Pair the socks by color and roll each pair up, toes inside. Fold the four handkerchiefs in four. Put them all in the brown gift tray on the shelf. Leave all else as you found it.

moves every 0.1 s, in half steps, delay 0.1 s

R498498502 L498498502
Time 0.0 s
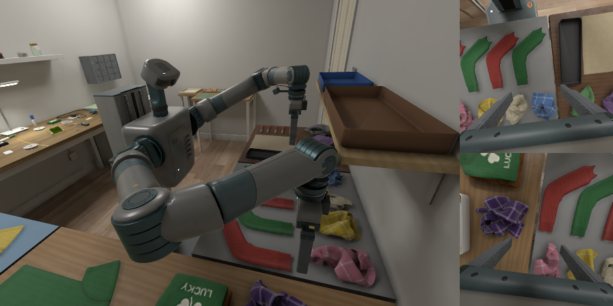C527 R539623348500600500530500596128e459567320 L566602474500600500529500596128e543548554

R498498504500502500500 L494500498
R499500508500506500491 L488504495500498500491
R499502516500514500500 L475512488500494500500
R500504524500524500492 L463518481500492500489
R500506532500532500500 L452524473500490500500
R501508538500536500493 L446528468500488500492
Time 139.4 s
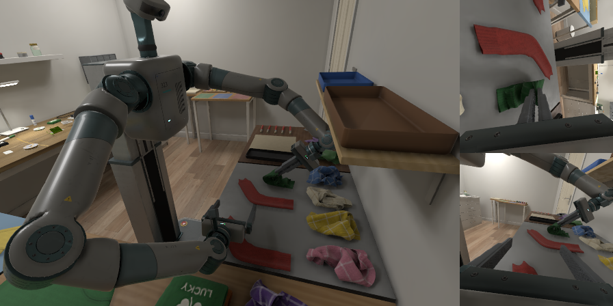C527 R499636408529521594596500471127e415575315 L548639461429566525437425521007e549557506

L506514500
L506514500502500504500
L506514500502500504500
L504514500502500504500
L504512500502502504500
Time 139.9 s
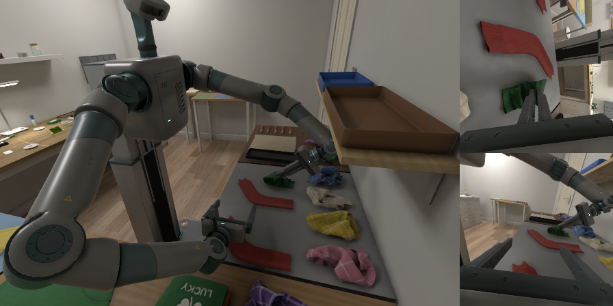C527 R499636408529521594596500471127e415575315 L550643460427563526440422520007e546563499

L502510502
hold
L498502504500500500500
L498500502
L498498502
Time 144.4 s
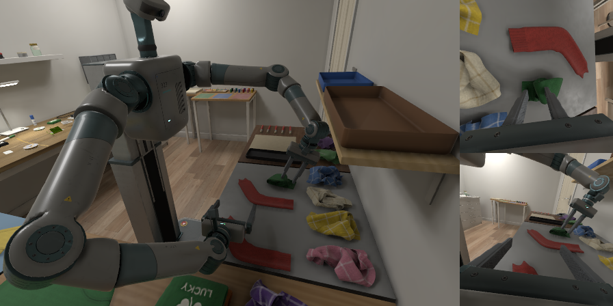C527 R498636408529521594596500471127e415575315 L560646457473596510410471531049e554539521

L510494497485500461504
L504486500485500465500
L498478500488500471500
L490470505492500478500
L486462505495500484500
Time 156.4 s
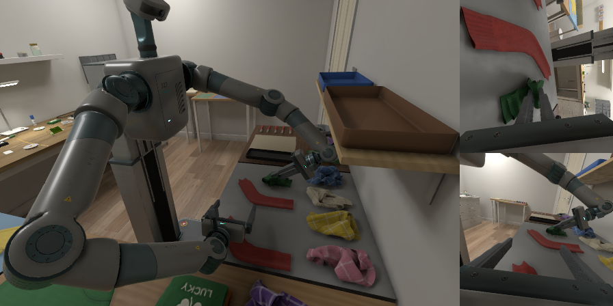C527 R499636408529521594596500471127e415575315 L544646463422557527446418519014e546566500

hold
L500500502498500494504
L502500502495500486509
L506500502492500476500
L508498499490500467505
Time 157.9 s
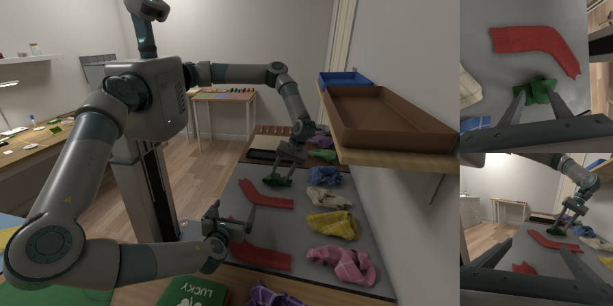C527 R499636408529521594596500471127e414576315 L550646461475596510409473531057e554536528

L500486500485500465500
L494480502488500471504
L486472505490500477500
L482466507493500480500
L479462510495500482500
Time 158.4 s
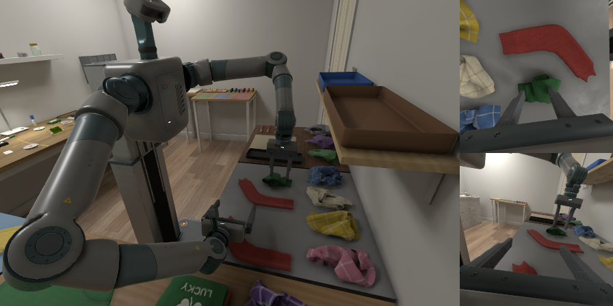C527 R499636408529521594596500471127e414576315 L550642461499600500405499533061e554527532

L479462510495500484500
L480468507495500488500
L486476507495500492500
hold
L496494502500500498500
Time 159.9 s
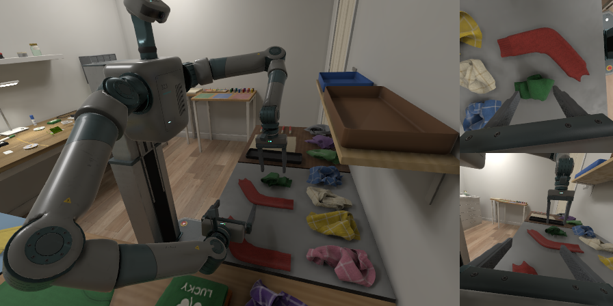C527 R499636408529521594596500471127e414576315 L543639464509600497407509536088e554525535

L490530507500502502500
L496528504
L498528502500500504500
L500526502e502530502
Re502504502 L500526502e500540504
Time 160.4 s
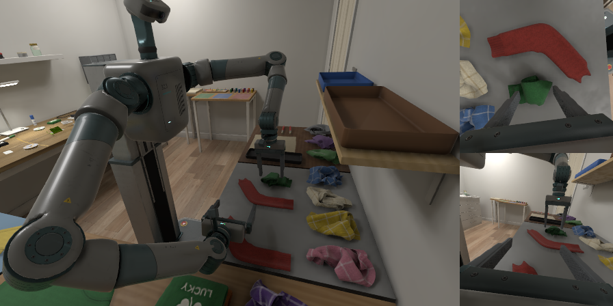C527 R499636408529521594596500471127e415575315 L542646464506600497407507536088e554530535

L498526502502500502500e502542506
L498528504
L500520502500500502500
L498516500
L498512502
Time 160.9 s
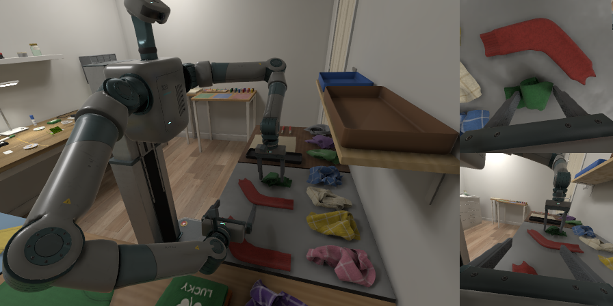C527 R499636408529521594596500471127e414576315 L542651464505600498407505536088e554537535

L498506502500500500500
hold
hold
hold
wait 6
L500500502500500500495
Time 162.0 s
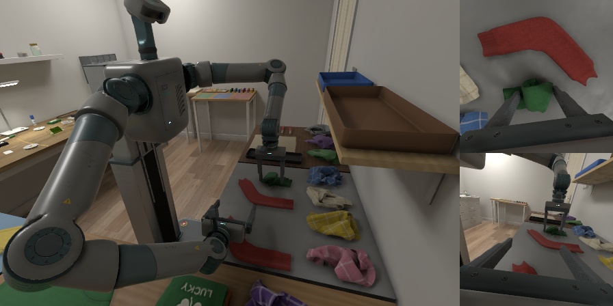C527 R499636408529521594596500471127e414576315 L542652464505600498407505536088e554538535

L504500500500500500487
L506500498
L508498497500500500492
L508498497
L508498497500500500490
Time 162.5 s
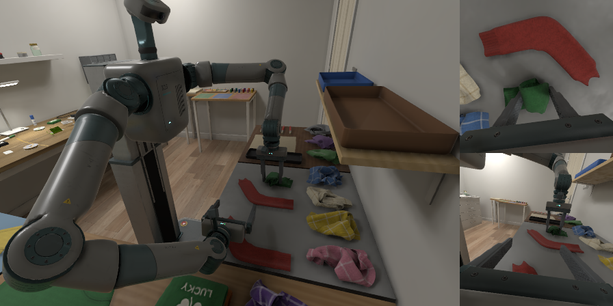C527 R499636408529521594596500471127e414576315 L544652464505600498407505536067e554538535

L508498497500500502490
L508498499502498506493
L508498499505498512500
L508496499507500518493
L508494497507500520500
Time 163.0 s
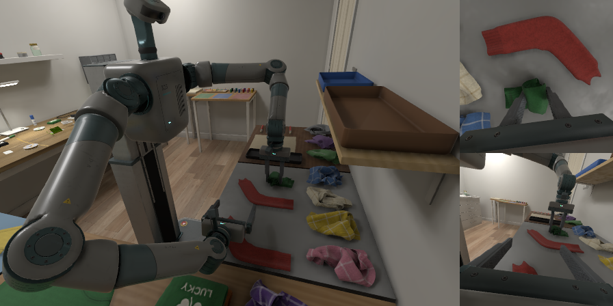C527 R499636408529521594596500471127e414576315 L546652463498600501407498536043e554538533

L508494497508500522494
L506494498508500522500
L506494500508500524497
L504494500510500525500
L504494500510500527500
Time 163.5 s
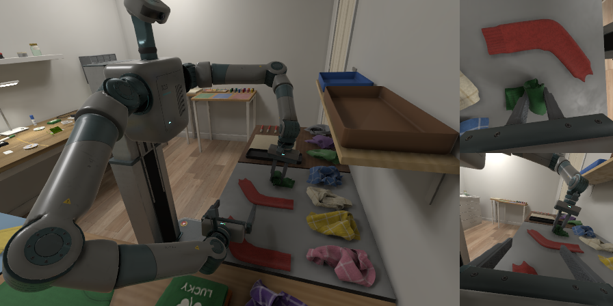C527 R499636408529521594596500471127e414576315 L547651462481598507409479535034e554541530

L504496500512500529500
L502496500512500529497
L502496502512500529500
L502496502510500529497
L502496502510500531500
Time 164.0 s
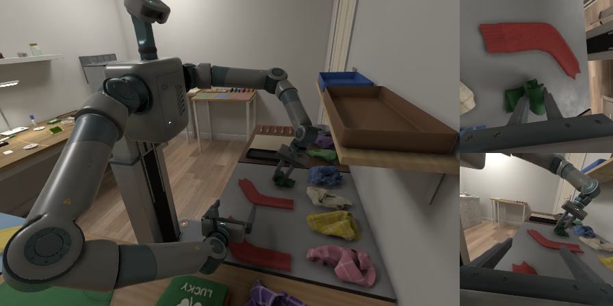C527 R498636408529521594596500471127e414576315 L548650462459590516416456532028e554548523

L502496502512500529500
L502496502512500525500
L500498500509500519500
L500500502505500512500
hold
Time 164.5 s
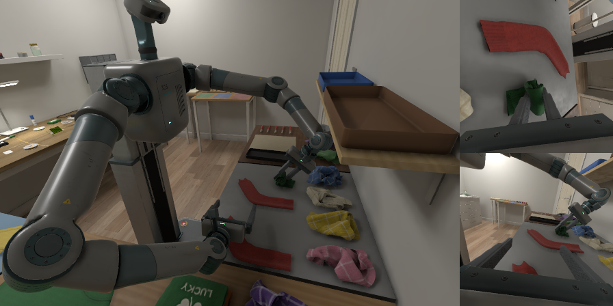C527 R499636408529521594596500471127e414576315 L549649461443579522426439528028e552555513

hold
hold
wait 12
L498500502502500502497
L500498502502502504500
L500494502502502506500
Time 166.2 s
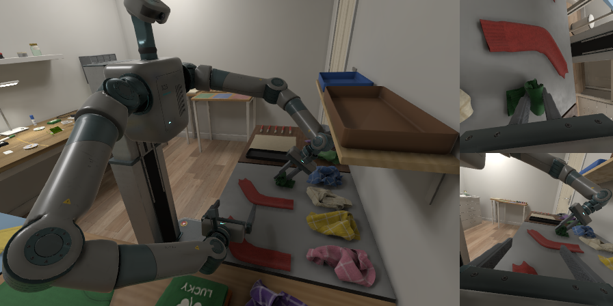C527 R498636408529521594596500471127e414576315 L549649461442578522427438528025e551556512

L502492502503500508497
L504492502505500508500
L506492500505500508500
L508494499505502508500
L510496499503500508500
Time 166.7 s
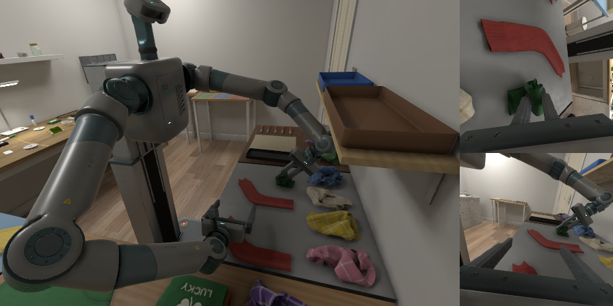C527 R499636408529521594596500471127e414576315 L550648461438574525431433527023e550559507

L512498497502500506500
L512496497502500506500
L510496497502500506500
L506496498
L504498500
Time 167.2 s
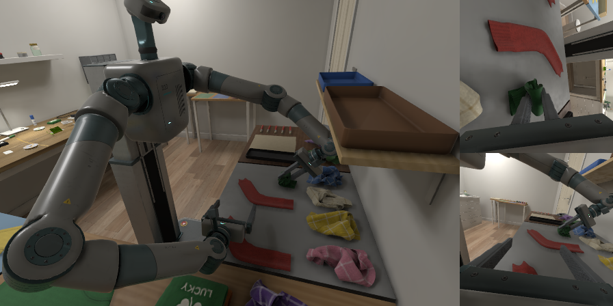C527 R499636408529521594596500471127e414576315 L553647460434570526435429525023e547563500

hold
hold
hold
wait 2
L500498502498500496504
L504498502495500488511
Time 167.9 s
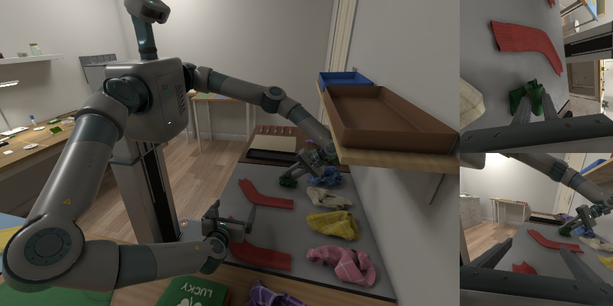C527 R499636408529521594596500471127e414576315 L554647459434570526434429525026e547563500

L510496499492500478500e517458539
L514496497488500469506e526444548
L516494497485500465500
L516496495483500463509
L516494495483500463500
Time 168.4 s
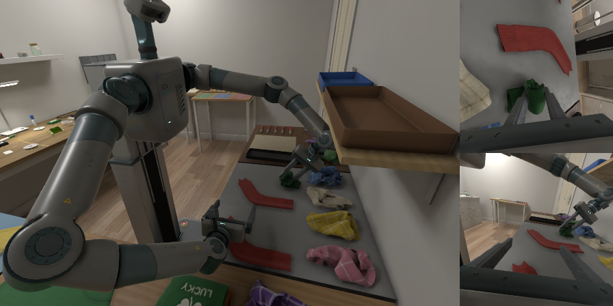C527 R499636408529521594596500471127e414576315 L557647459449583521422445530048e551553509

L518494493483500463509
L516492495485500463500
L514490495485500463506
L506482500485500465500
L498474502486500469505
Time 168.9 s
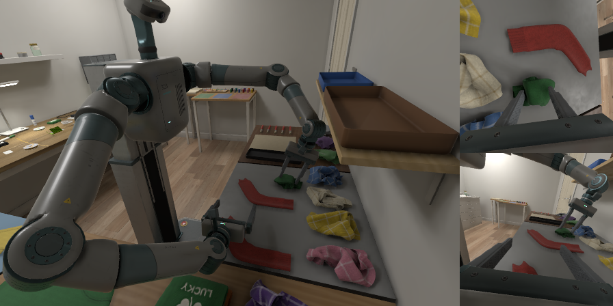C527 R499636408529521594596500471127e414576315 L560646457475596511410473535064e554541521

L488466507488500473500
L481462509490500477505
L477460510490500479500
L475462510490500479500
L478466508493500482500e497460516
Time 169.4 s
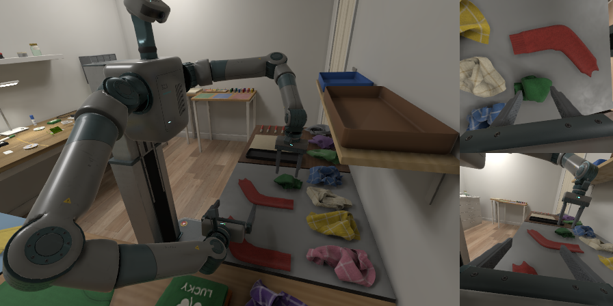C527 R498636408529521594596500471127e414576315 L557638458497600501407497536074e554528531

L482474507495500486500e497468512
Le498484504
L496494504498500498503
hold
hold
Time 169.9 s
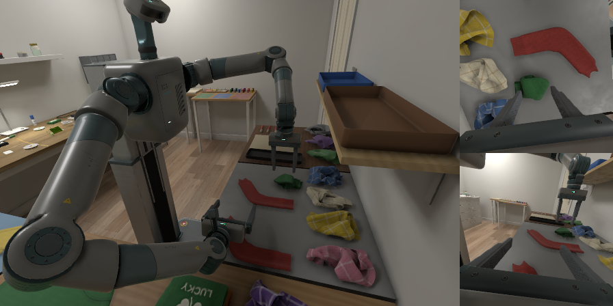C527 R499636408529521594596500471127e414576315 L555634459503600499407503536077e554523533

hold
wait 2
L498504504500498498507
L500510504500498496521
L502522506500496496500
L502528506498494496504
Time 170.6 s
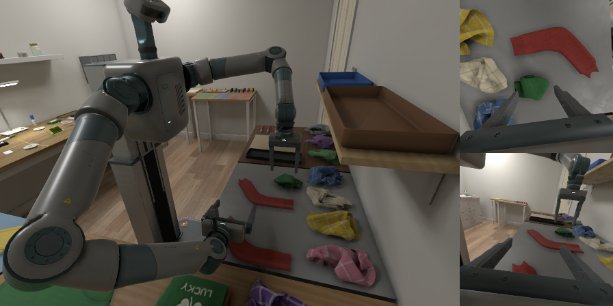C527 R499636408529521594596500471127e414576315 L555635459504600499407504536098e554524533

L502532506498494496500
L500530506
L500530504
L498528504500500500500
L500526502
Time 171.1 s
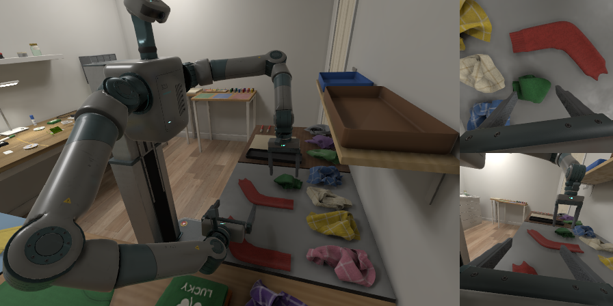C527 R499636408529521594596500471127e414576315 L556643460506600498406506533102e554529533

L500526502
L500526502500500502500e501516488
L498526502
L498524502
L498524502
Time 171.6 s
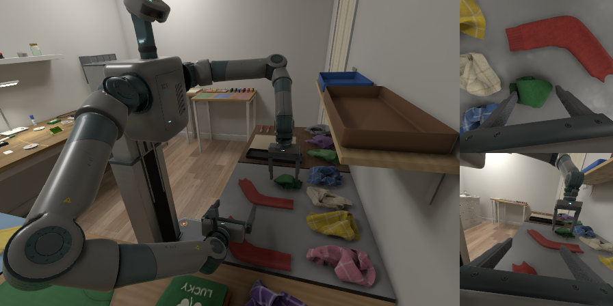C527 R499636408529521594596500471127e414576315 L556649460505600499406505533102e554533531

L498518502500500500500
L498512502
hold
hold
hold
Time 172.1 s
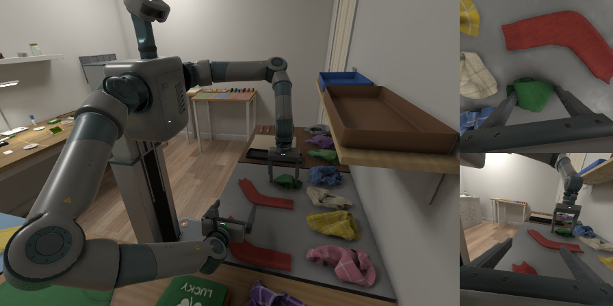C527 R499636408529521594596500471127e414576315 L556652460505600499406505533102e554535530

L502498500500500500493
L504498500500500502483
L508498497
L510498497500500502490
L510498497
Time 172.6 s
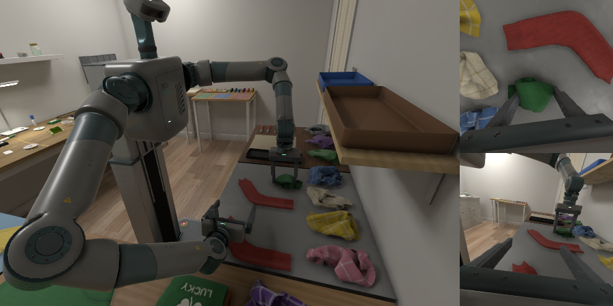C527 R499636408529521594596500471127e414576315 L557652460504600499406504533075e554536530

L512496497500500500490
L510496499500500504500
L510496499502500506490
L510496499503500510500
L510496497505500514490
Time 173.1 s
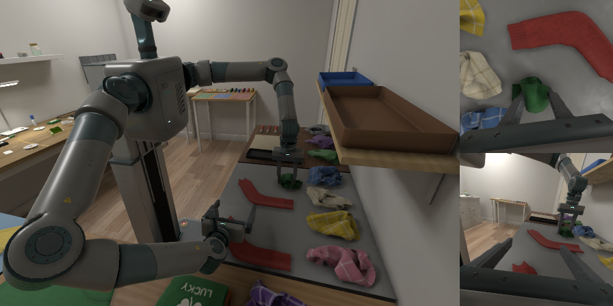C527 R499636408529521594596500471127e414576315 L559652459501600500406501533055e554536529

L508496499505500516490
L508496499505500518492
L508494499505500518500
L506494498505500518494
L506496498507500520500
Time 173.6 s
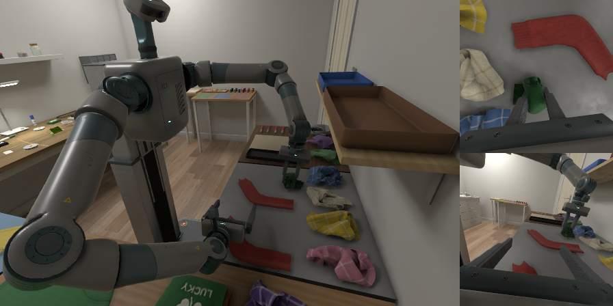C527 R499636408529521594596500471127e414576315 L562651458488599504406487533031e554540526

L506496498508500522492
L506498500508500522500
L504498500508500522497
L504496500507500520500
L502496502505500516500
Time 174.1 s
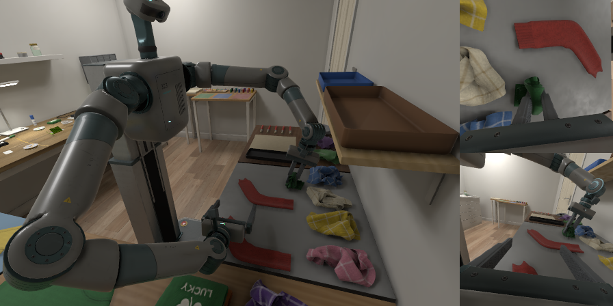C527 R499636408529521594596500471127e414576315 L563651457474596509409472532021e554544521

hold
L500498502
L500500502500500500500
hold
hold
L498494502
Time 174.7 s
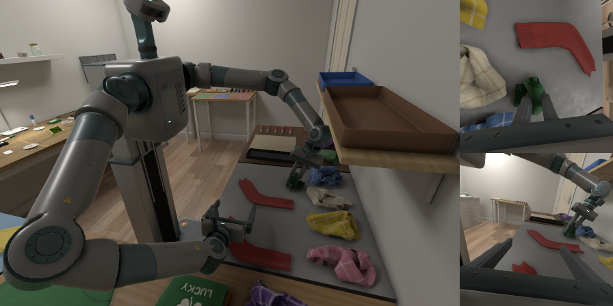C527 R498636408529521594596500471127e414576315 L564651457467594511412465531021e553547518

L496488504
L494478504500500498500
L492470505
L490462505500500496500
L490460507498500496497
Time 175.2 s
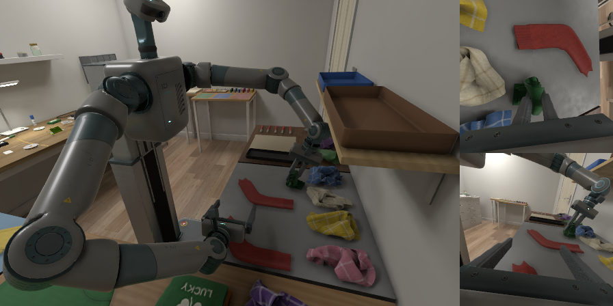C527 R499636408529521594596500471127e414576315 L563646458468594512411466531021e554543520

L490458507498500498496e503464514
L490458507498500498500e503468512
L490460505500500498500e501468510
L490462505500500498500
L492470505500500498500
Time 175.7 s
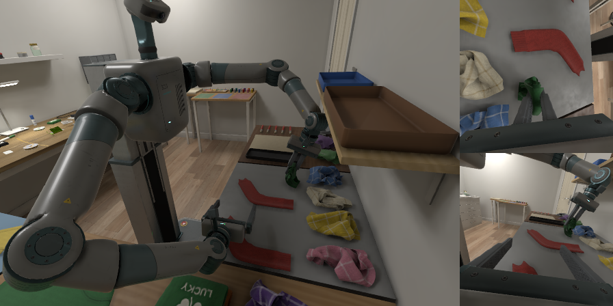C527 R499636408529521594596500471127e414576315 L561638458470595511410469531018e554536523

L494478504
hold
hold
hold
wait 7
L492490505500504498500
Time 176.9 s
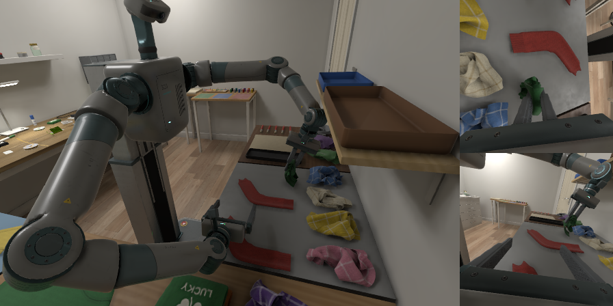C527 R499636408529521594596500471127e414576315 L560635459471595511410469531018e554534524

L484478507500508496500
L471458512499516492500
L459442517501524488500
L451428520501530486500
L449422520501534486500
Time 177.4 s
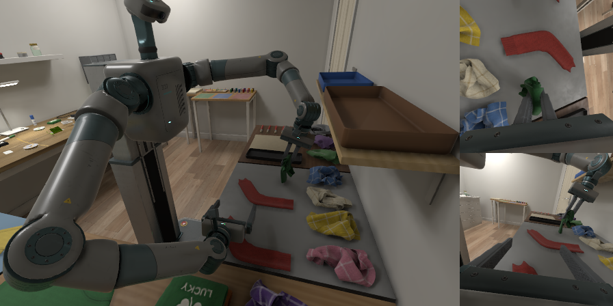C527 R499636408529521594596500471127e414576315 L554626461479597514413475543018e554524527

L459416517503534488500
L469414512503536490500e488428497
L480410505503536492500
L486408503504536494500
L490408503504536496500
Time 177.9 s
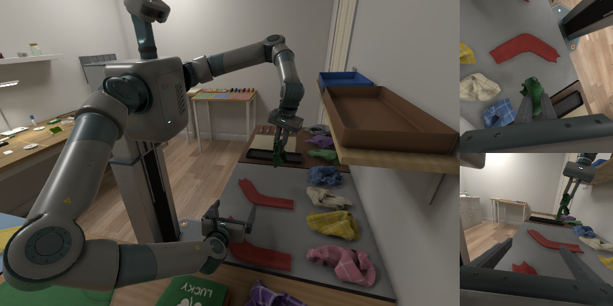C527 R499636408529521594596500471127e414576315 L548607463492598520426481565018e551508528

L492408503506538496500
L492406503506538496500
L492406501504538496500e477438494
L490406501504536496500e478442496
L490408501504536496500e478446498
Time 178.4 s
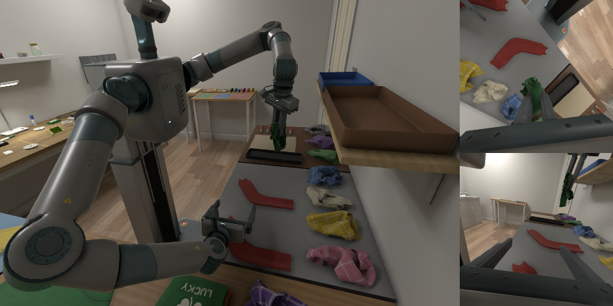C527 R499636408529521594596500471127e414576315 L546586462502597524447481583018e547495528

L492408503504536496500e478450500
L492410503504536496500
L492410503504536496500
L492418503504534494500
L494434502504526496500
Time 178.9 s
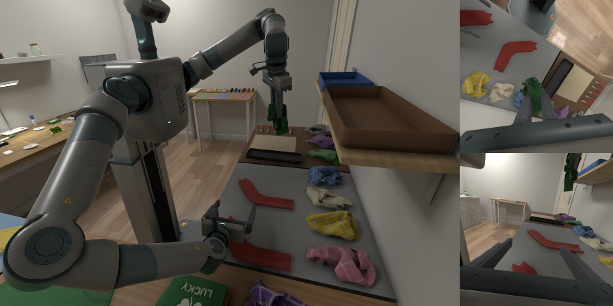C527 R499636408529521594596500471127e414576315 L545567462513596524471480594017e541484529

L496454502502518498500
L498476502
hold
hold
hold
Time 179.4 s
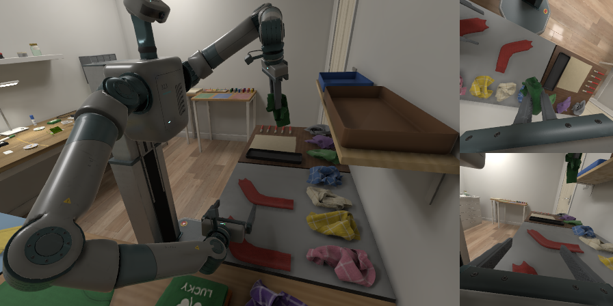C527 R499636408529521594596500471127e414576315 L544561462515596524478480595017e540481530

hold
hold
hold
hold
hold
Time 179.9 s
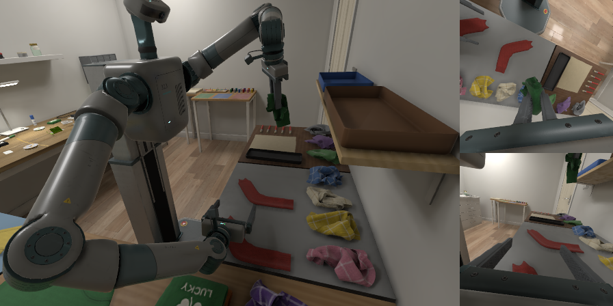C527 R499636408529521594596500471127e414576315 L544561462515596524478480595017e540481530

R498494502 L498494504
R498484502e504486500 L498484504e498482494
R498470502e504472500 L498470502e498468494
R498454502e504458500 L498454502e498454494
R500442502e502450498 L498442502e500452496
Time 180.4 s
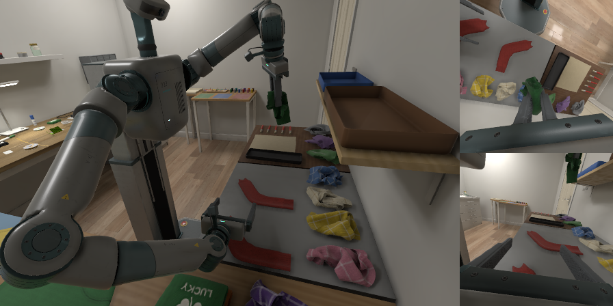C527 R498633408529521594596500471127e414574315 L544558462515596524478480595017e539478530

R500438502e502446498 L498438504e500450498
R500442502e502448500 L498442504e502452498
R498448502e502450502 L498448504e502452496
R498446502e502450502 L498448502e502450496
R498444502e502448500 L498446502e502448496
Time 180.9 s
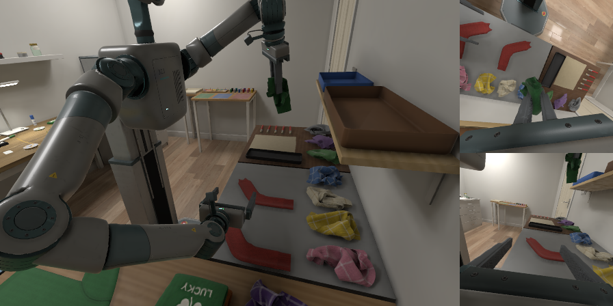C527 R498619408529521594596500471127e414559314 L544544462515596524478480595017e539465530

R500444502e504448500 L498444502e502448496
R500446502e504450502 L498446504e502450496
R500446502e504450502 L498446504e502450496
R498448502e504450502 L498448504e502452496
R498456502e504454502 L498454502e504456494
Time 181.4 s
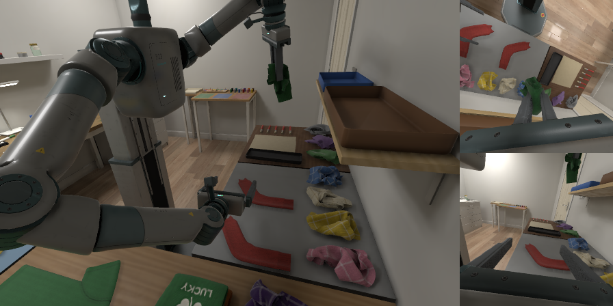C527 R499607408529521594596500471127e414548314 L544532462515596524478480595017e539453530

R498468502e506466504 L498468502e506466494
hold
L498496504
hold
hold
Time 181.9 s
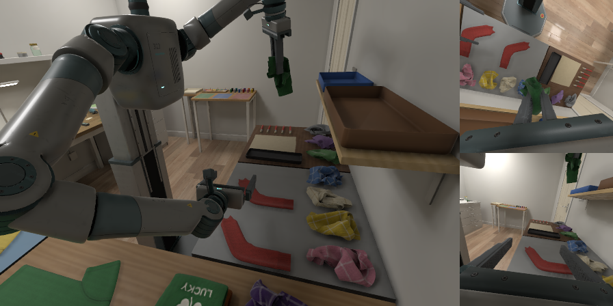C527 R499604408529521594596500471127e415543315 L544529462515596524478480595017e540448530

hold
hold
L504492498502506498500
L511484491502510498500
L523470480502520496500
L532458474502528494500
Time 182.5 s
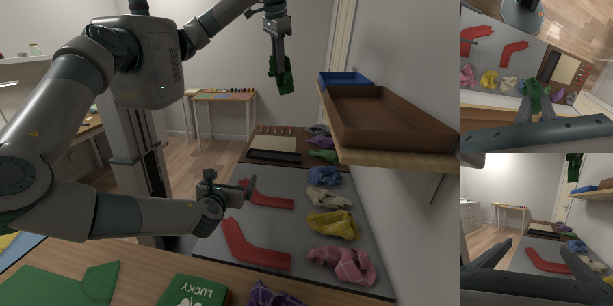C527 R499604408529521594596500471127e414543315 L546526460518595524483479596017e539448528

L542448467503536492500
R498498504 L545444463503538492500
L549444460504538494500
L555448460504536494500
L567462459504530494500e497500464
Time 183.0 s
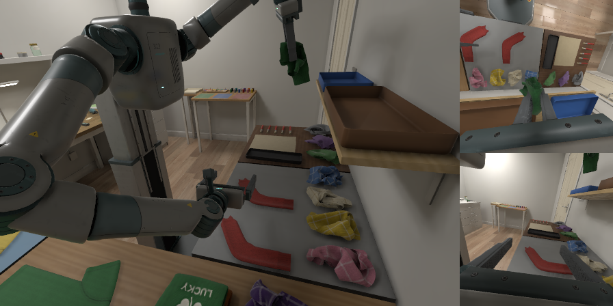C527 R499604408529521594596500471127e415543315 L557515452528594520509477597017e538446523

L577476456504522494500
L587486456502516494500
L593494455502514494500
L597498455502512494500
L597500455502512496500
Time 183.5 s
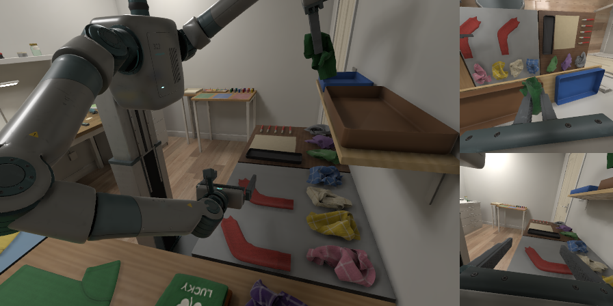C527 R499604408529521594596500471127e415543315 L576512441534592518522474594017e539449513

L597500455502510496500
L597502455500510496500
L595510457500510494500
R498498502 L591520457
L585532462500504496500
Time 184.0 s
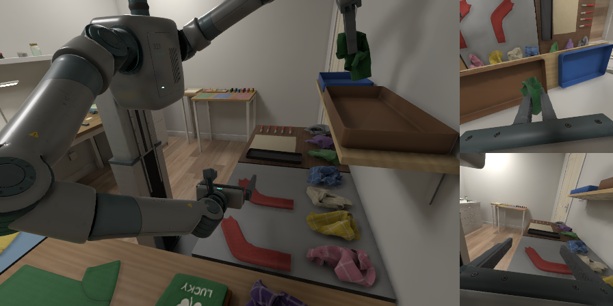C527 R499604408529521594596500471127e414543315 L598514431536592517528472592017e540458499

L576538464
L558536474
L539526483
L520512493
hold
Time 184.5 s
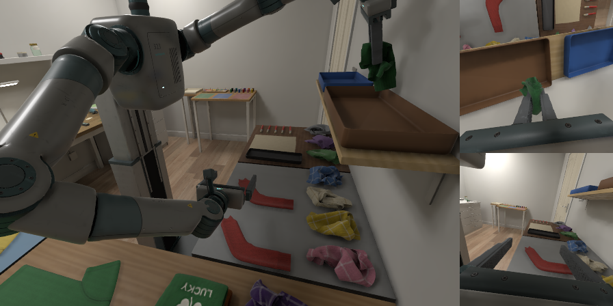C527 R499604408529521594596500471127e414543315 L610521424537591516528472592017e539467486

hold
hold
L498500504
hold
hold
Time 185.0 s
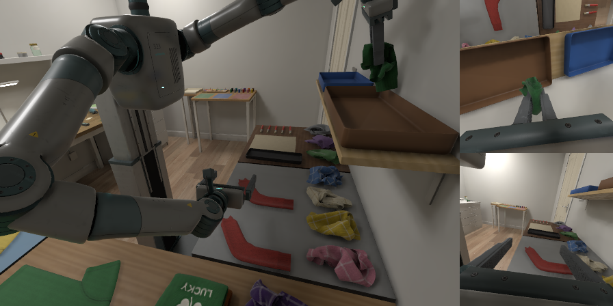C527 R499604408529521594596500471127e414543315 L611521424538591516528472592017e539467486

hold
hold
L496498506
hold
L496498504
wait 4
